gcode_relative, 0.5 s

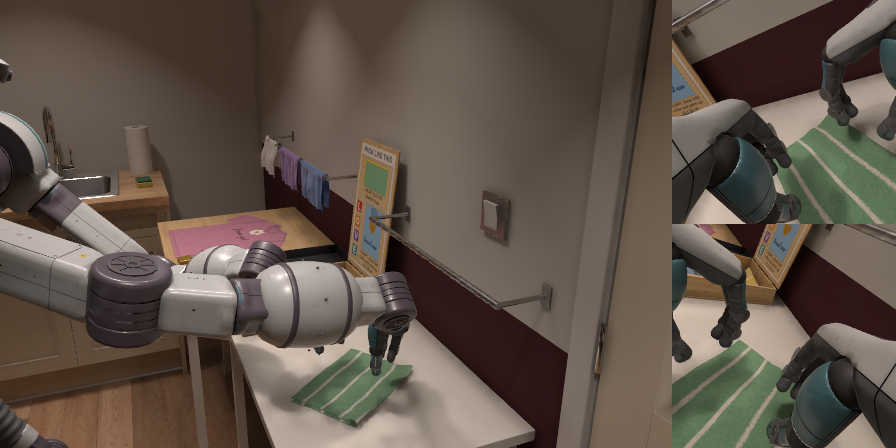R 921 -165 884, -10 13 -99, 49 87 7, 36, tips 21 30 153, 30 86 155, 6 87 154. L 819 -72 886, 14 -8 -99, -82 -57 -8, 36, tips 21 -30 154, 30 -86 154, 6 -87 154. Base. Camera 693 -1214 1543, 12 94 -31, 99 -13 -1

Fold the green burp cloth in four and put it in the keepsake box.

T1 G91 G1 X-2.9 Y-0.6 Z-25.0 A-0.9 B0.4 C0.1 S36.5
T2 G91 G1 X3.9 Y-9.2 Z-25.1 A-1.0 B1.1 C1.2 S36.0
